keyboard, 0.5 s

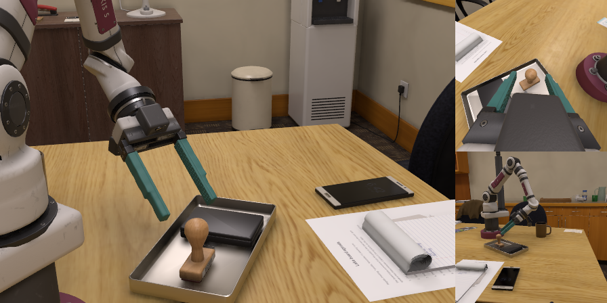R -59 333 657, 48 62 -62, -79 0 -61, 62. Camera 428, 0 37 93, 100 1 0

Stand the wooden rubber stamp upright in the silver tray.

> a11 r48 w14 z18
